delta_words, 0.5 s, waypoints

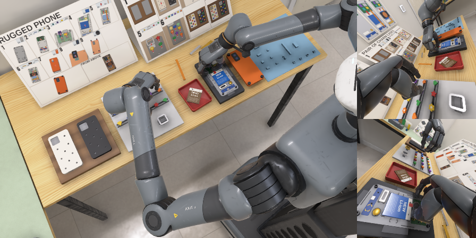R 86 1120 656, 0 99 -11, -97 -3 -25, 6, tips 17 31 109, 25 62 109, 6 44 75, -13 40 67. L -126 1043 531, 12 98 14, -38 17 -91, 21, tips 17 -28 123, 25 -66 125, 6 -65 125, -14 -66 121. Base. Camera 1147, -3 93 38, 100 3 0

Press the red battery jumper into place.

R right 1 up 1 tipaway 0 open 5t499495502i500500500m500500499r500500500 L left 1 away 1 tipaway 0 open 1t500500500i500500500m500500500r500500500 B500500500
